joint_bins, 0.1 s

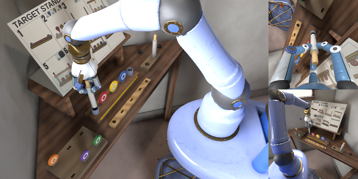R joints -16 30 -30 95 17 60 5, 535 -52 974, -1 0 -100, 91 -42 -1, 15, tips 0 -14 145, 15 9 145, -13 8 145. Torso joints 525. Base. Camera 286 490 1620, 9 -65 -75, -99 -13 -1

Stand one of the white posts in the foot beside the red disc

128 127 128 130 128 126 128 39 128 128 128 128 128 128 128 128 128 128 128 128 128
